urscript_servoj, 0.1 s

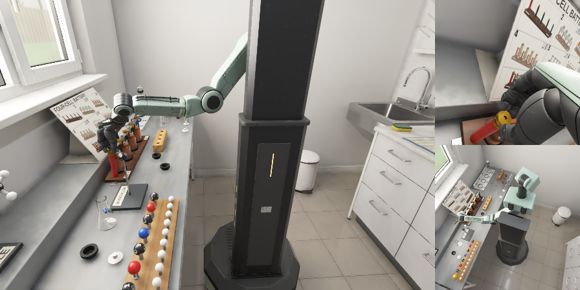R joints -108 34 64 -34 -77 60, -34 689 162, 3 4 -100, 64 76 5, 16, tips 14 39 147, 32 75 150, 8 75 149, -13 50 70. Torso joints 774. Base. Camera -968 273 627, 90 -6 -44, -6 -100 1
servoj([-1.8842, 0.5945, 1.1182, -0.5950, -1.3377, 1.0441])
rq_move(219)
set_thumb([0.014, 0.039, 0.147])
set_index([0.032, 0.075, 0.150])
set_middle([0.008, 0.075, 0.149])
set_ring([-0.013, 0.050, 0.070])
set_torso([0.774])
set_base([0.000, 0.000, 0.0000])

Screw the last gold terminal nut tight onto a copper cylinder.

servoj([-1.9146, 0.6843, 0.9577, -0.6684, -1.4280, 1.2887])
rq_move(253)
set_thumb([0.028, 0.065, 0.138])
set_index([0.028, 0.060, 0.145])
set_middle([0.007, 0.062, 0.144])
set_ring([-0.013, 0.051, 0.068])
set_base([0.000, 0.000, 0.0001])
